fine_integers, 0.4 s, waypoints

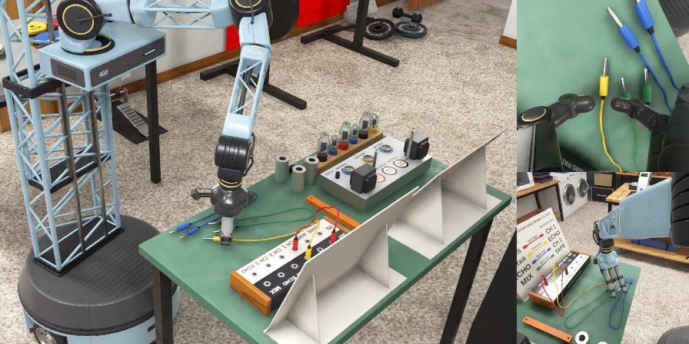R 682 -131 30, -7 2 -100, -57 82 6, 23, tips 0 -24 158, 30 122 159, 0 22 160, -30 125 157. Base. Camera 1485 -1294 1184, -43 71 -55, 83 55 5
68171,-13128,3043,9201,-29385,-645,2258,0,-2395,15770,3035,12209,15936,0,2193,15969,-3034,12462,15659,0,0,0

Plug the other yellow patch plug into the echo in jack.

68071,-13402,747,9079,-29433,-625,2277,0,-2416,15779,3034,12558,15593,0,2216,15978,-3034,12469,15651,0,0,0
